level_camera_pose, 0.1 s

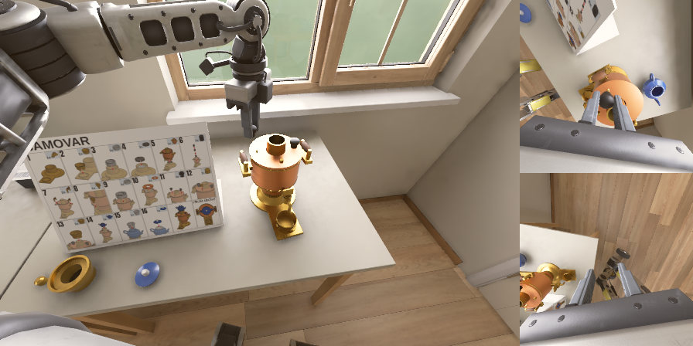R 367 160 133, 0 100 0, 53 0 -85, 42. L -20 259 394, 1 100 -1, 43 0 90, 24. Base. Head 11 46. Camera 524, 0 72 69, 100 0 0
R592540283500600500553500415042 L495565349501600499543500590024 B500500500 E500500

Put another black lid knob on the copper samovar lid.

L497569350501600500539500592000
